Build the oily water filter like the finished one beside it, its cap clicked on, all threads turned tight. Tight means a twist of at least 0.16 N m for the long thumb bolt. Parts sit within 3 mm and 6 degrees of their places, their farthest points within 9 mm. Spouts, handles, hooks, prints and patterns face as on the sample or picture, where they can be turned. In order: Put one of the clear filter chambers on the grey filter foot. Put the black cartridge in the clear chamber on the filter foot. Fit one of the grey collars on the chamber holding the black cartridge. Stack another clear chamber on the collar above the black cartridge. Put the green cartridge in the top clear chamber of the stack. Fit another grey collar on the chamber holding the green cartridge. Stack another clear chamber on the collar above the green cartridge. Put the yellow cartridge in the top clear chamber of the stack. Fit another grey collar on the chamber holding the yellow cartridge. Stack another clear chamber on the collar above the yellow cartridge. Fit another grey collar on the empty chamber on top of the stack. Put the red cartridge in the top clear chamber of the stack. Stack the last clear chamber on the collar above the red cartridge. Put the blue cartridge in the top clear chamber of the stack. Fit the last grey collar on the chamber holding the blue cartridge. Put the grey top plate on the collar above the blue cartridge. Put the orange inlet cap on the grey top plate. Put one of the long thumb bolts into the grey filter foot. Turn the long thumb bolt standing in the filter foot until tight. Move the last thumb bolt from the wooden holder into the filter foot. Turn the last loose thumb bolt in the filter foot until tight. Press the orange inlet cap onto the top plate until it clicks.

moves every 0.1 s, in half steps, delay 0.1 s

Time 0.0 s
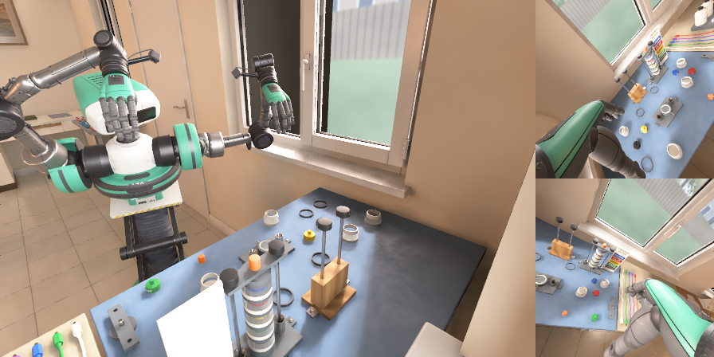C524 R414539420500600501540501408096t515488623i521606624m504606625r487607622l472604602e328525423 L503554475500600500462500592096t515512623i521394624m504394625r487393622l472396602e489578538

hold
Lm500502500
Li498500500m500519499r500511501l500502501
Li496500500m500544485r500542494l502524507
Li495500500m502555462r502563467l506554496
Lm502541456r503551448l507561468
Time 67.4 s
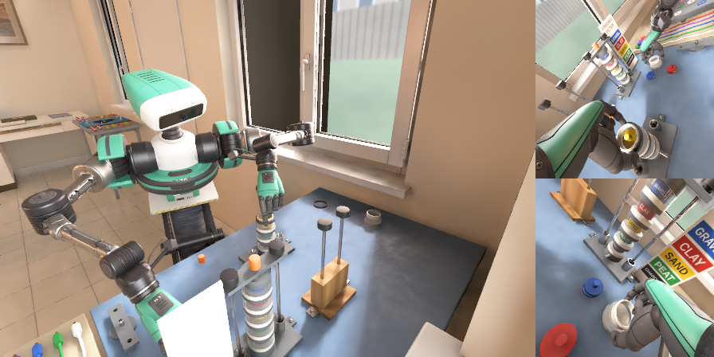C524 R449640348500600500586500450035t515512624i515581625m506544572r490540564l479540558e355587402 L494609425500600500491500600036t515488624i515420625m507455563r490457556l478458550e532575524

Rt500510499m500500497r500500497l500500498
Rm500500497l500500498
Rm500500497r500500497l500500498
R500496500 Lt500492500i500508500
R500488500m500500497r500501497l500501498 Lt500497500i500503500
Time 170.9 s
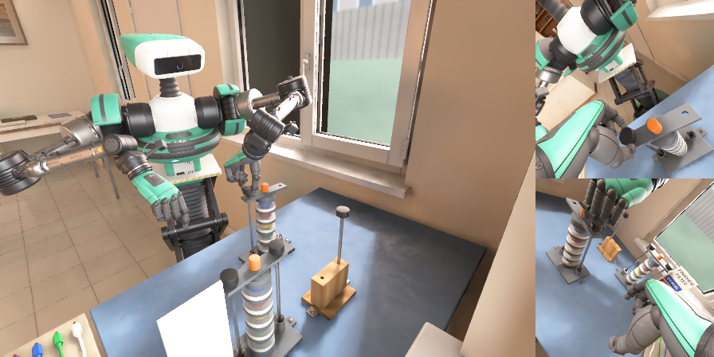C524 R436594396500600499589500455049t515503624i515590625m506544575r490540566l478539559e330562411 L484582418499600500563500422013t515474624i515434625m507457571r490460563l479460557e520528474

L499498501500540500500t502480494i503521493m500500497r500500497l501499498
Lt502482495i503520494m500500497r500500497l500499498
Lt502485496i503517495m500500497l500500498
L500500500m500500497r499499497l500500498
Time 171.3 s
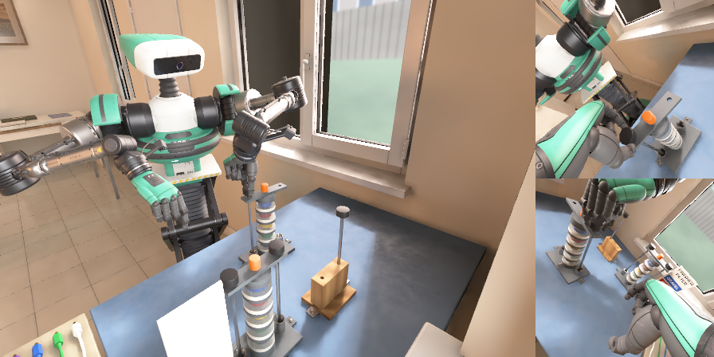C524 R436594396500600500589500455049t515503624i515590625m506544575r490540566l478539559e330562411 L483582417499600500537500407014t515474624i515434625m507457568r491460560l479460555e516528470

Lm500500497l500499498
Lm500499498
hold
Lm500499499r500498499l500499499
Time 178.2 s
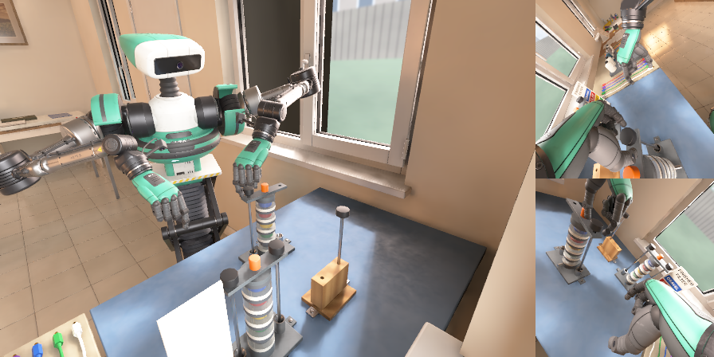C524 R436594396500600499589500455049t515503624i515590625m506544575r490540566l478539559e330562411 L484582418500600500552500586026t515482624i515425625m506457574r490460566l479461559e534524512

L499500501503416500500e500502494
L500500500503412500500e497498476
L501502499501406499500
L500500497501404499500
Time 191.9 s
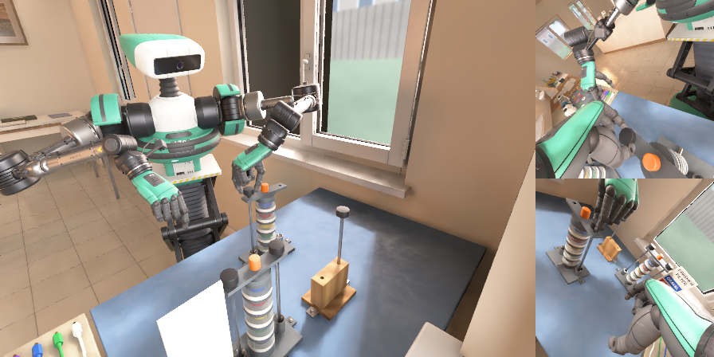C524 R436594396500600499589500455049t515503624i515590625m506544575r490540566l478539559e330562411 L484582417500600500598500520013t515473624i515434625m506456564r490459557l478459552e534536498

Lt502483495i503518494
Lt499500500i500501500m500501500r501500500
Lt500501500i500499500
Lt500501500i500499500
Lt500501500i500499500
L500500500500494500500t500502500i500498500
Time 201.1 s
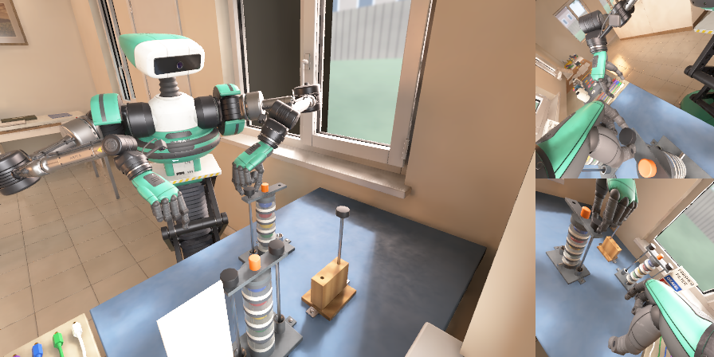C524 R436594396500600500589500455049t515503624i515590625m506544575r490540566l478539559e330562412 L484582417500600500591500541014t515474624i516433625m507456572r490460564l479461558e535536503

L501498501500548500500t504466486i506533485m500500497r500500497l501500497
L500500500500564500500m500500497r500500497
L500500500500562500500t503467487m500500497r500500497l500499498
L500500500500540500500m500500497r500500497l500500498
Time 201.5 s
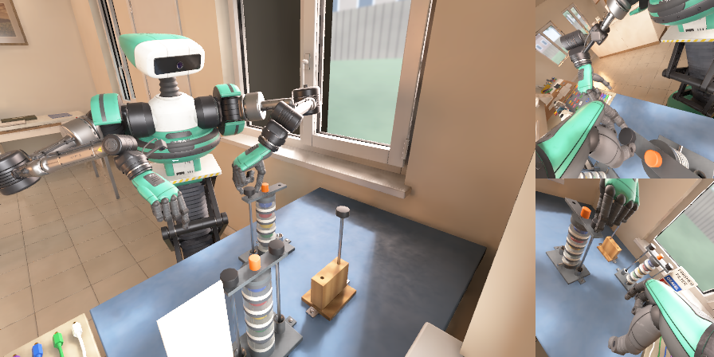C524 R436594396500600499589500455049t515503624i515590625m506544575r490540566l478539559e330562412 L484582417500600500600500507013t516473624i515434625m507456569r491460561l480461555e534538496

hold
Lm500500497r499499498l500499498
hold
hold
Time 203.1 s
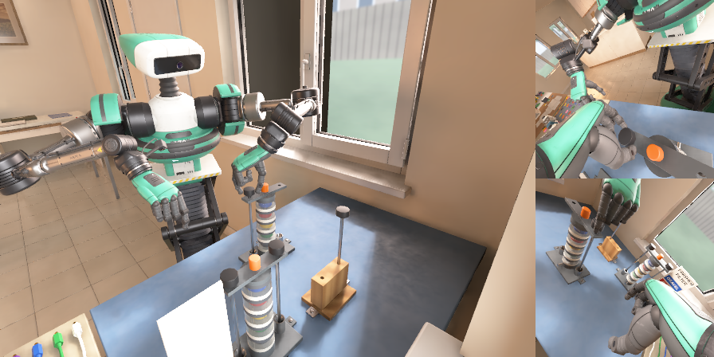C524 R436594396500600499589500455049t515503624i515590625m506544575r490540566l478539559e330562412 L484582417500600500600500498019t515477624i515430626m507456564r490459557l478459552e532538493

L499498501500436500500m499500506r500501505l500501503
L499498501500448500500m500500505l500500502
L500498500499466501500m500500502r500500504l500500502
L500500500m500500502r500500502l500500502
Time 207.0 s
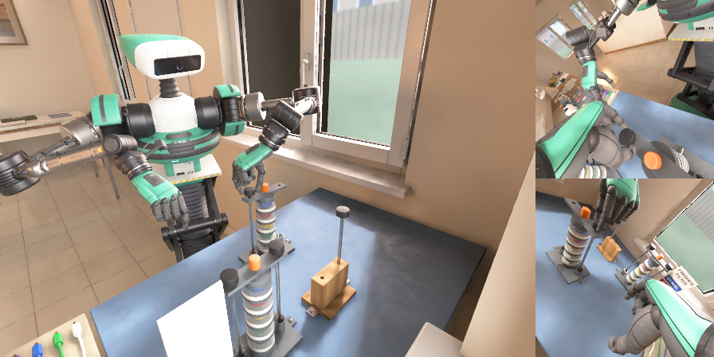C524 R436594396500600499589500455049t515503624i515590625m506544575r490540566l478539559e331562411 L484582417500600500598500520017t515476624i515432626m506455563r490458556l478459551e534538498

L500500500500496500500t500502500i500498500
L500500500500474500500t500507500i500493500m500501504r500500503l501500501e505494520
L500498500500450500500m500502507r500501504l501501505
L499496501500426500500t500504500i500496500m500502508r500501507
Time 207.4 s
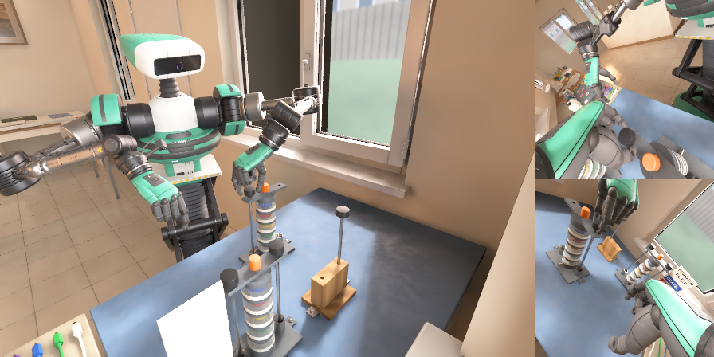C524 R436594396500600500589500455049t515503624i515590625m506544575r490540566l478539559e331562411 L485582417500600500595500531023t515479624i515427626m506456565r490458558l478459552e534537499

L500500503500410500500m500500506l500501503e511488560
L499498501500404500500m500499504r500500504l500500502
L496496501501404501500m500499503l500500502
L496498501501406501500r500500502
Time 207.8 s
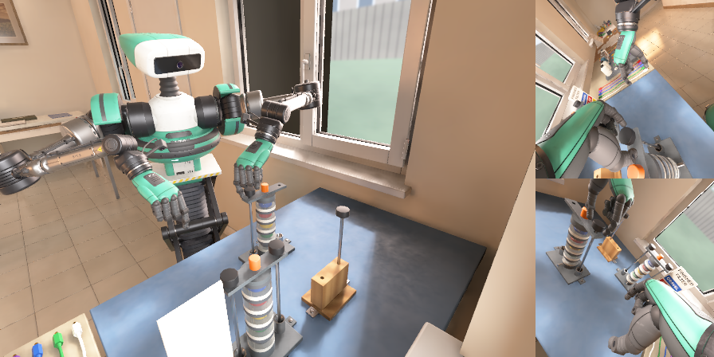C524 R436594396500600499589500455049t515503624i515590625m506544575r490540566l478539559e330562412 L485582417500600500565500576027t515482624i515424626m506457572r490459564l478460556e536535510

L497498500501406501500l501500502e494478497
L497500500501404499500
L499500499501400499500r500500501
L499500499501398499500l500501501e477456432
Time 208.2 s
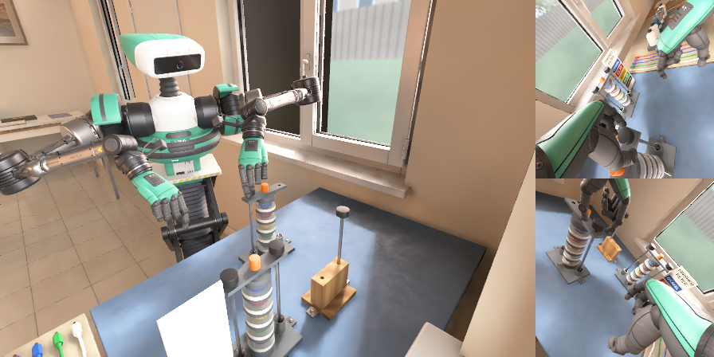C524 R436594396500600499589500455049t515503624i515590625m506544575r490540566l478539559e330562412 L484582417500600500494500600027t515482624i515424626m507456574r490459566l479460559e536531511

L499500499503398500500
L501500499503402500500
L501500499504406499500e458466414
L500502500503424497500
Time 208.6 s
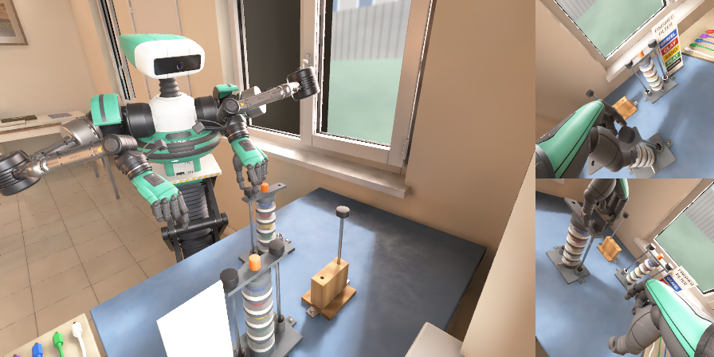C524 R436594396500600499589500455049t515503624i515590625m506544575r490540566l478539559e331562411 L484582417499600499437500577027t515482624i515424626m507456574r490459566l478461560e530523496

L500500500503448497500
L500500500501472499500
L501500501
hold
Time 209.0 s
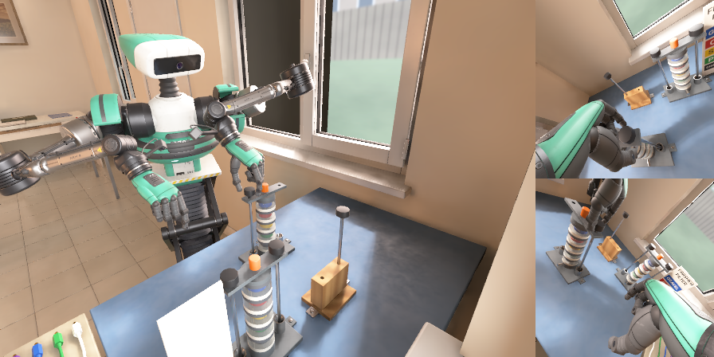C524 R436594396500600499589500455049t515503624i515590625m506544575r490540566l478539559e331562411 L484582417500600500411500546027t515482624i515424626m507456574r490459566l478461560e524520486

hold
hold
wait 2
L501498499501492501500
L503498497501484501500t500498500i500504500
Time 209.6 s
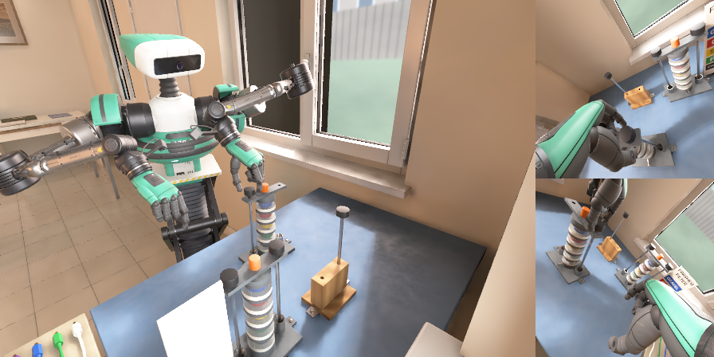C524 R436594396500600499589500455049t515503624i515590625m506544575r490540566l478539559e330562411 L485582417500600500411500545027t515482624i515424626m507456574r490459566l478461560e524520486

L503500497500486500500t500492500i500510500
Lt501489500i501513500
L500500500t500489500i500507499
Lt500501500
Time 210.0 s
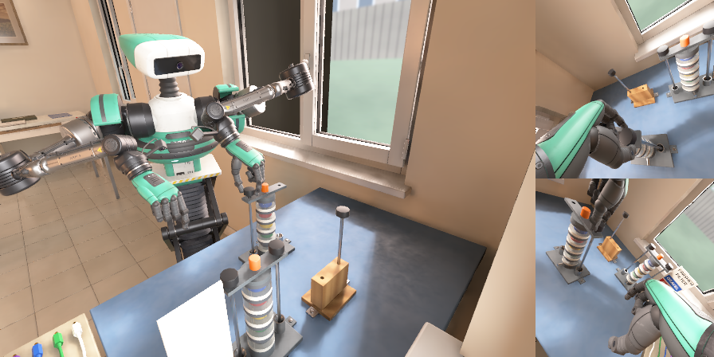C524 R436594396500600499589500455049t515503624i515590625m506544575r490540566l478539559e330562411 L485582416500600500408500538016t515476624i515432626m507456574r490459566l478461560e523520484

Lt500495498i501509497m500500499r500500499l501500499
L500500500500504500500t501489497i502516496m500500497r500500497l501500497
L500498500500528500500t502482495i503518495
L500498500500556500500m500500497r500500497l501499497e525504545
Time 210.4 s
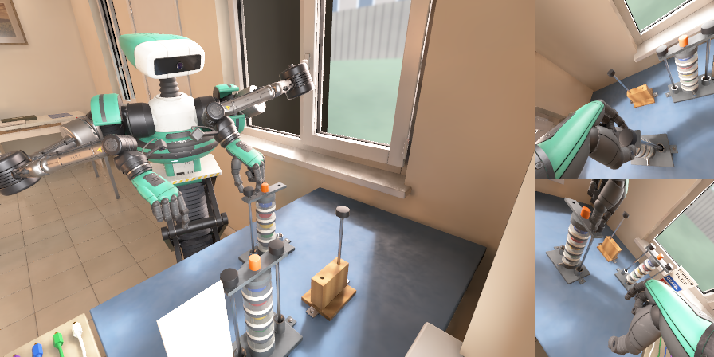C524 R436594396500600499589500455049t515503624i515590625m506544575r490540566l478539559e330562411 L485582416500600500409500541016t515476624i515435625m507456572r490460564l479461558e523520484

L500498503499584501500m500500497r500500497l501499497
L500496503499604501500m500500497
L500496503496614501500m500500497r500500497l500500498e543544599
L501498501496614501500m500500497r500499497l500500498
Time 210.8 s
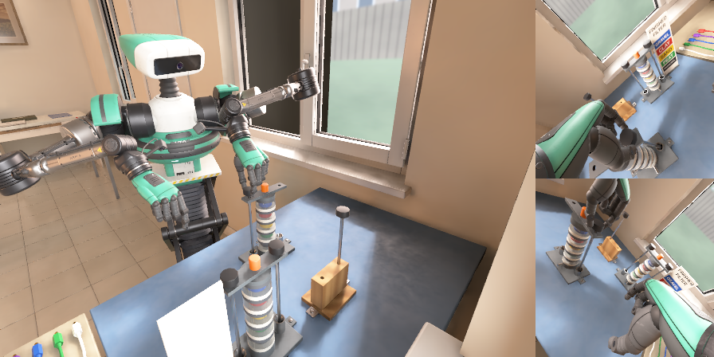C524 R436594396500600499589500455049t515503624i515590625m506544575r490540566l478539559e330562411 L485582416500600501450499587015t515476624i515435625m507456569r490460561l479460555e531524497

L500496500496608501500
L500498500496600501500m500500497r500499497l500499498
L501498499499596501500
L504498499499594501500m500500497r500499498
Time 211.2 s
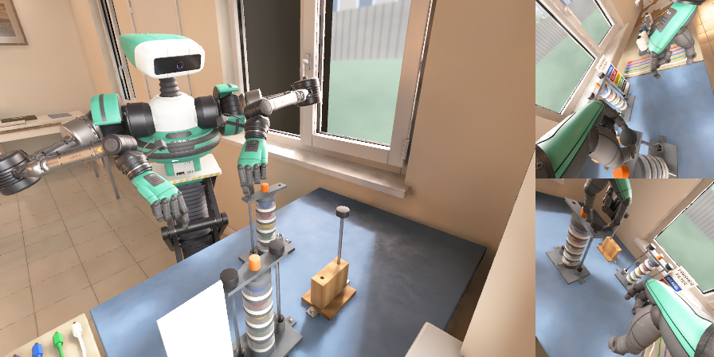C524 R436594396500600499589500455049t515503624i515590625m506544575r490540566l478539559e330562412 L485582416501600500523500597015t515476624i515435625m507456565r490459558l479460552e536532511

L504498499499596501500
L504500499499604501500m500499499r500499499l500499499
L501500499500612500500
L500500500500616500500
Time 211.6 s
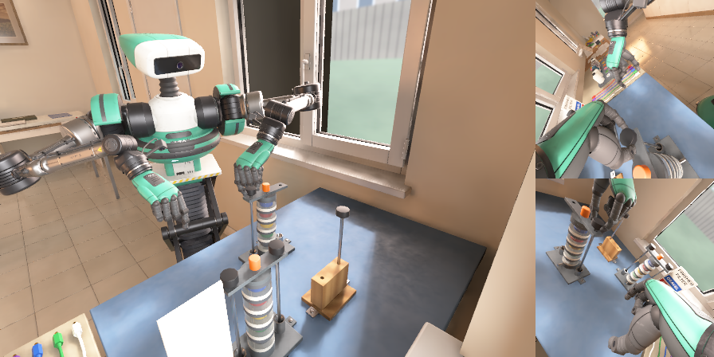C524 R436594396500600499589500455049t515503624i515590625m506544575r490540566l478539559e330562411 L485582416501600500582499558016t515476624i515435625m507455563r490458556l478459551e536536508

L499500499500610503500
L500500500500594503500e473506419
L499500501500570500500
L499500501499538499500
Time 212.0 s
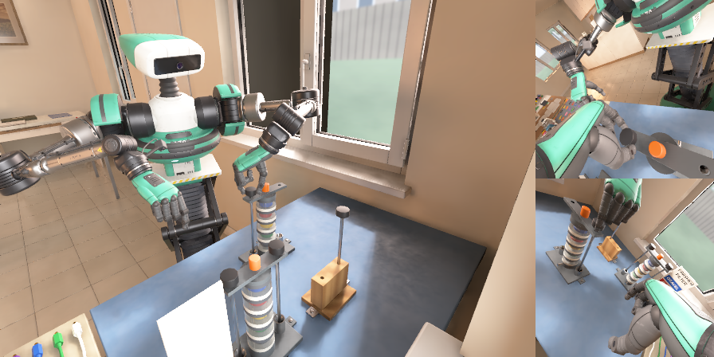C524 R436594396500600499589500455049t515503624i515590625m506544575r490540566l478539559e330562411 L485582416499600500599501489016t515476624i515435625m507455563r490458556l478458551e532539491

hold
hold
L501498501501500499500
hold
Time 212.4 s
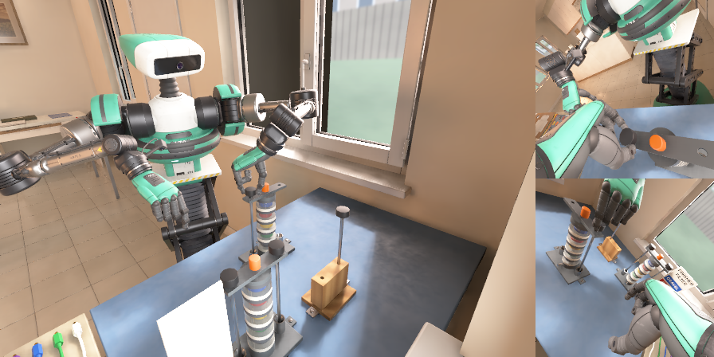C524 R436594396500600499589500455049t515503624i515590625m506544575r490540566l478539559e331562411 L485582416500600500598500478016t515476624i515435625m507455563r490458556l478458551e530539487

hold
Lt501489497i501511497
L501500501500498500500t500497500i500503500
Lt500501500i500499500
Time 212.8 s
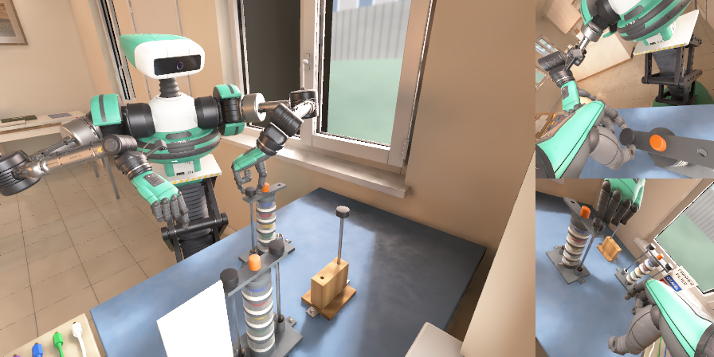C524 R436594396500600499589500455049t515503624i515590625m506544575r490540566l478539559e330562411 L485582416500600500598500478016t515476624i515435625m507455563r490458556l478458551e530539487

L500500500500500500500t500501500i500499500
Lt500502500i500498500
L500500500500496500500t500502500
L501498501500480500500t501506500i501492500m500501503r500501502l500501501
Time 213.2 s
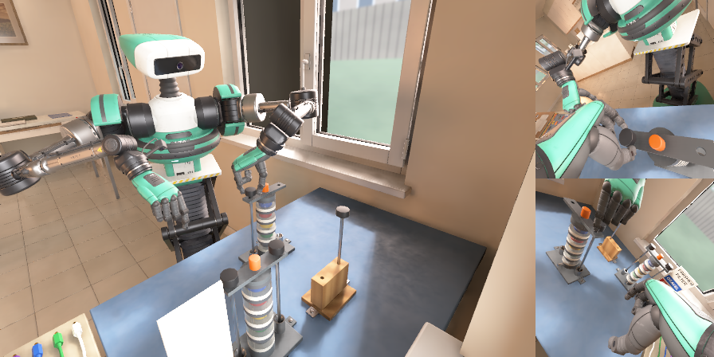C524 R436594396500600499589500455049t515503624i515590625m506544575r490540566l478539559e330562411 L485582416500600500598500479019t514478624i515432626m507455563r490458556l478458551e530539487

L501498501500462500500t500504500m500501506r500503503l501502505
L501498501500444500500t500502500m500502507r500501506l500501504e519496548
L499498501500438500500m499501507r500501504l501502504
L499498501500448500500i499500500m499500505r500500503l500501504
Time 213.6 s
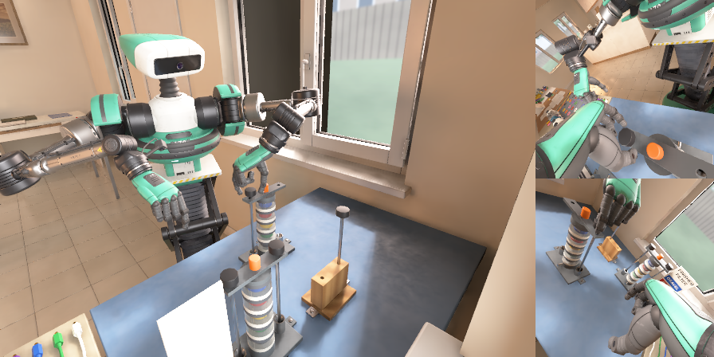C524 R436594396500600499589500455049t515503624i515590625m506544575r490540566l478539559e330562411 L485582416500600500600500509026t515482624i516424626m507457570r490460561l478460555e533539493

L499500501500466500500r500500502l501501504
L500498500499484501500m500500502r500500502
Lr500500502
L500500500500500500500m500500501r500500502
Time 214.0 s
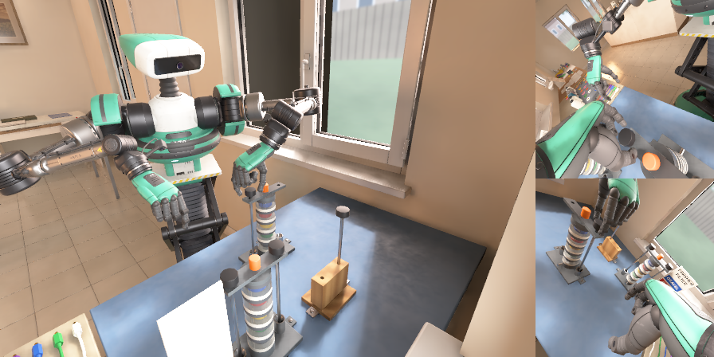C524 R436594396500600500589500455049t515503624i515590625m506544575r490540566l478539559e330562411 L485582416500600500595500530026t515482624i515424626m506457574r490460564l479461559e535538500

Lr500500502
hold
L500498500
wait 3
L500500500500510500500
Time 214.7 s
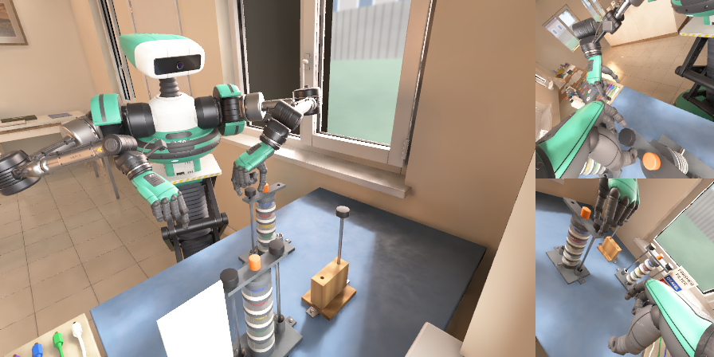C524 R436594396500600499589500455049t515503624i515590625m506544575r490540566l478539559e330562411 L485582416500600500595500530026t515482624i515424626m506457574r490460566l479461559e535538500

L501500499500518500500
L500500497500520500500e494494481
L500498497500516500500t500498500i500504500
Lt500492500i500510500
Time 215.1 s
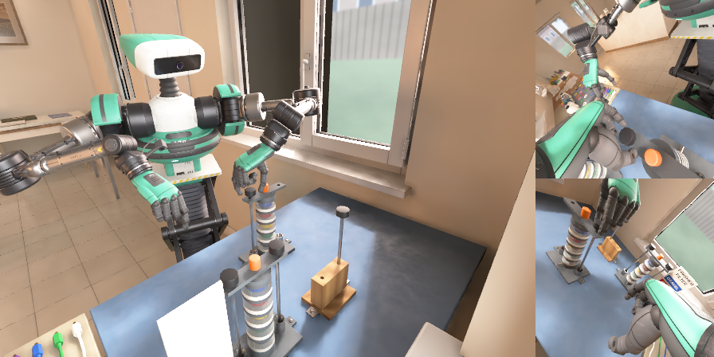C524 R436594396500600499589500455049t515503624i515590625m506544575r490540566l478539559e330562411 L485582416500600500598500521026t515482624i515424626m506457574r490460566l479461559e534538497

Lt500488500i500513500
Lt500489500i500507499
Lt501497499i501507498
Lt502484495i503520493m500500498r500500498l500499498
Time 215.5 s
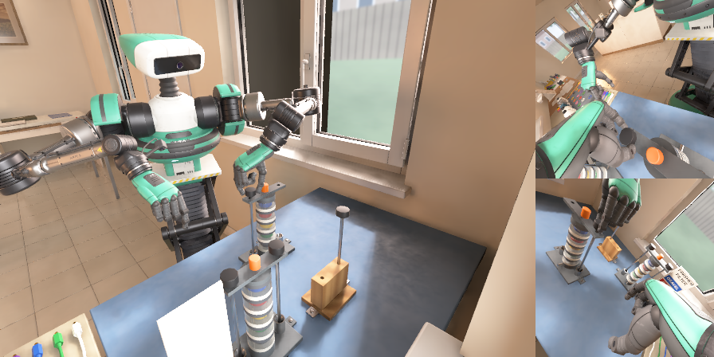C524 R436594396500600499589500455049t515503624i515590625m506544575r490540566l478539559e330562411 L485582416500600500599500517015t514475625i515432626m506457574r490460566l479461559e534538496

L500500500500504500500t503472489i505532487m500500497r500500497l500500497
L500500500500526500500t504467487i506534485m500500497l501500497
L500500500500550500500t504467487i505534485m500500497r500500497l501499497
L500500500500562500500t504475491i500528489m500500497r500500497l501499498
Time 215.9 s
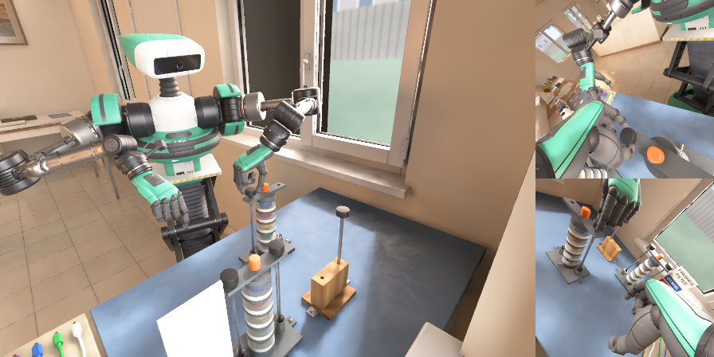C524 R436594396500600499589500455049t515503624i515590625m506544575r490540566l478539559e330562411 L485582416500600500600500510013t514473624i519434626m506457572r490460563l479461557e533538494

L500500500500560500500t504483495i501520494m500500497l500500498e477498451
L500500500500540500500t503486496i502516495m500500497r500500497l500500498
Lt503483496i503518495m500500497l500500498
Lt502485496i503516495m500500497r500499497l500499498
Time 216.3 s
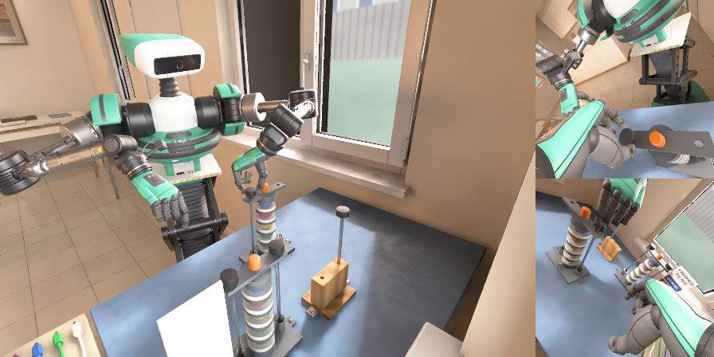C524 R436594396500600499589500455049t515503624i515590625m506544575r490540566l478539559e330562411 L485582415500600500596500472014t515475624i515434625m506457568r491460560l479460554e529538485

Lt501484496m500500497
Lr499499498l500499499
Lm500499498r499499499l500499499
hold
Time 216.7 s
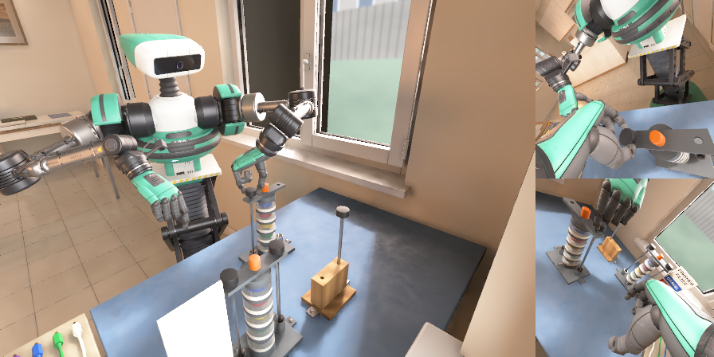C524 R436594396500600499589500455049t515503624i515590625m506544575r490540566l478539559e330562411 L485582416500600500596500471015t515475624i516434625m506457564r490459557l479459552e529538484

hold
Lt501492498i501508498
Lt501500500i500501500m500501501
Lt500501500i500499500
Lt500502500i500499500
Lt500502500i500498500
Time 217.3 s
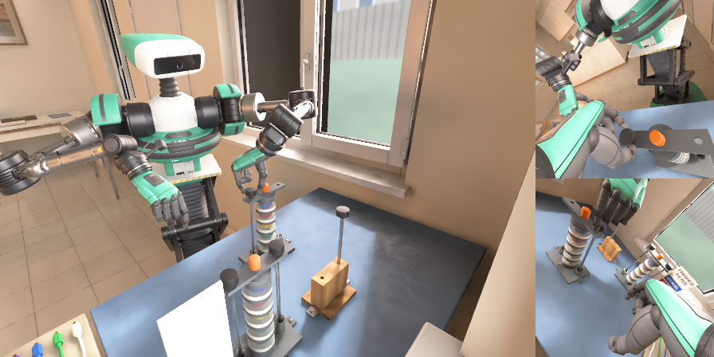C524 R436594396500600499589500455049t515503624i515590625m506544575r490540566l478539559e330562411 L485582416500600500596500471017t515477624i515432626m506456564r490459557l478459551e529538485

L500500500500496500500t500503500i500498500
L499500501500480500500t500505500i500493500m500500504r500501504l500501503
L499498501500462500500t500504500m500500506
L501498501500444500500t500502500m500500506l501503504
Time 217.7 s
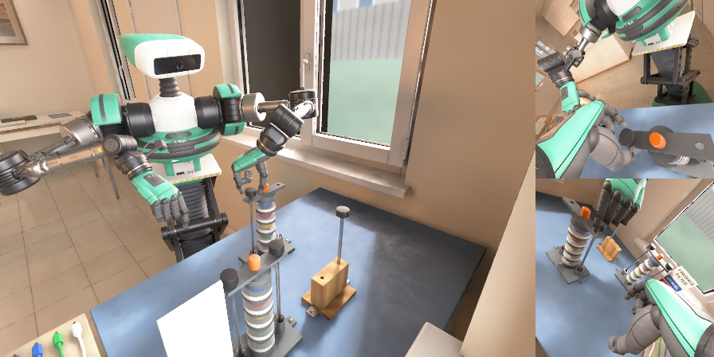C524 R436594396500600500589500455049t515503624i515590625m506544575r490540566l478539559e330562411 L485582416500600500598500480023t515481624i515428626m506457566r490459559l478459553e529539486

L501498501500436500500m500500506r500500505l501501504e522494558
L501498501500448500500l500501504
L500498500500466500500r500500504
L499500499500484500500m500500501l500500502
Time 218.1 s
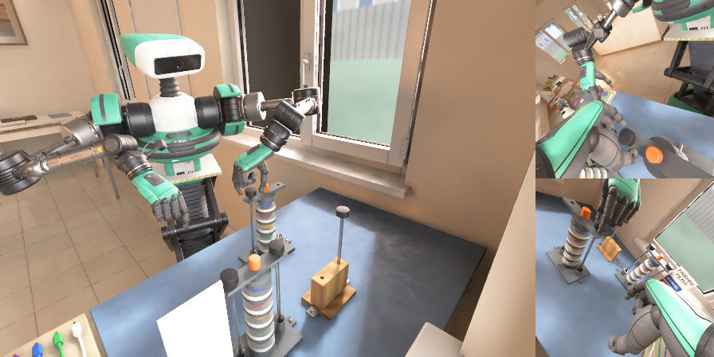C524 R436594396500600499589500455049t515503624i515590625m506544575r490540566l478539559e330562411 L486582416500600501598500518026t515482624i515425626m506457573r490460564l478461558e533538496

hold
L500498500r500500501
hold
hold
hold
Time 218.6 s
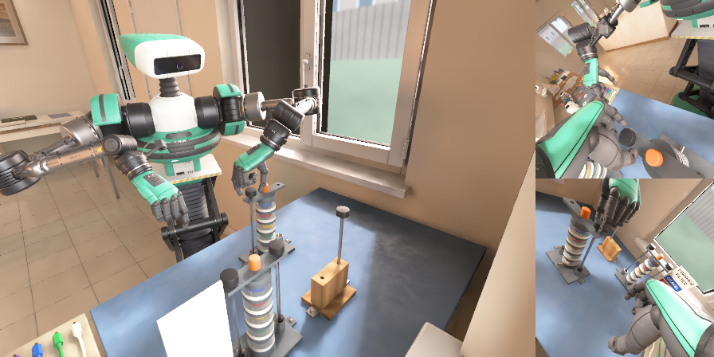C524 R436594396500600499589500455049t515503624i515590625m506544575r490540566l478539559e330562411 L485582416500600500597500522026t515482624i515425626m506457574r490460566l478461559e534538497

hold
L500500500500494500500
L500500500500488500500
L501500501500486500500
L501500499499490501500t500498500i500503500
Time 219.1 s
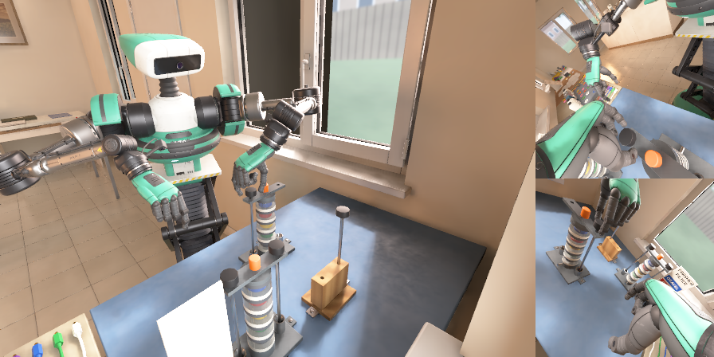C524 R436594396500600499589500455049t515503624i515590625m506544575r490540566l478539559e330562411 L485582416500600501596500528026t515482624i515425626m506457574r490460566l478461559e534538498

L501500499500494500500t500492500i500509500
L500500500500496500500t500488500i500512500
Lt500489500i500506500
L500498500500500500500t500499500i500504499
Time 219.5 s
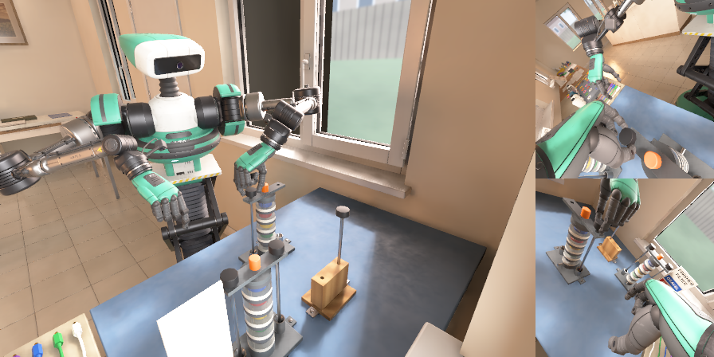C524 R436594396500600499589500455049t515503624i515590625m506544575r490540566l478539559e330562411 L486582415500600500595500532015t515475625i515432626m506457574r490460566l478461559e535538499

Lt501488496i502517494m500500499r500500498l501500499
L500500500500504500500t503476491i505529489m500500497r500500497l501500497
L500500500500526500500t504467487i506533485
L501500501500550500500i504532486m500500497r500500497l501500497
